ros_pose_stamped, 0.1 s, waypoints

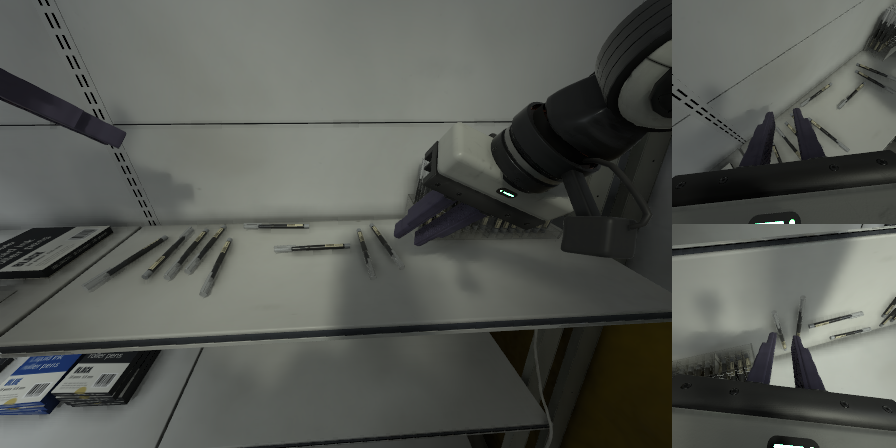R 466 -27 1177, 46 40 -79, -15 91 38, 24. L 405 405 1314, 70 -23 -67, -31 -95 0, 30. Base. Head 13 31. Camera 158 21 1366, 84 20 -51, 23 -97 0
right_pose: {position: {x: 0.4658, y: -0.0270, z: 1.1774}, orientation: {x: -0.028, y: 0.947, z: 0.206, w: 0.246}}
right_gripper: {position: 0.0245}
left_pose: {position: {x: 0.4054, y: 0.4053, z: 1.3137}, orientation: {x: 0.903, y: -0.142, z: 0.401, w: 0.065}}
left_gripper: {position: 0.0298}
base: {forward: 0.0000, left: 0.0000, turn_left: 0.000}
head: {pan: 0.230, tilt: 0.540}

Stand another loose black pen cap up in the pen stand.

right_pose: {position: {x: 0.4648, y: -0.0220, z: 1.1578}, orientation: {x: -0.154, y: 0.932, z: 0.127, w: 0.304}}
left_pose: {position: {x: 0.4055, y: 0.4053, z: 1.3140}, orientation: {x: 0.903, y: -0.142, z: 0.401, w: 0.065}}
base: {forward: -0.0001, left: -0.0001, turn_left: 0.000}
head: {pan: 0.226, tilt: 0.539}
